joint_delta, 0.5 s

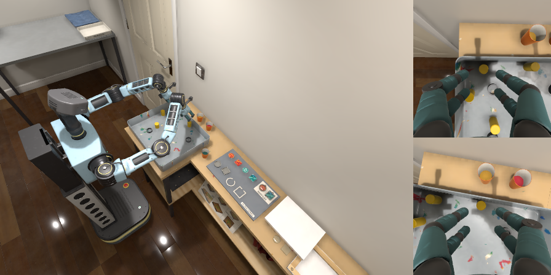R joints 87 9 -60 56 -120 94 -61, 655 -67 138, 35 8 -93, 19 -98 -1, 44, tips 19 -30 131, 19 30 131, -19 30 131, -19 -30 131. L joints 83 14 -56 64 -126 98 -51, 647 106 137, 36 -1 -93, 0 -100 1, 44, tips 19 30 131, 19 -30 131, -19 -30 131, -19 30 131. Torso joints 604. Base. Camera 91 -847 1174, 43 43 -79, 78 -63 8

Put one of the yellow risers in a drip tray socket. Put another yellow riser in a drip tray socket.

R439483459474470428519501t500500501i500500500m500500500r500500500 L432485475479457439523501t500500500i500499500m500499500r500501500 B500500500
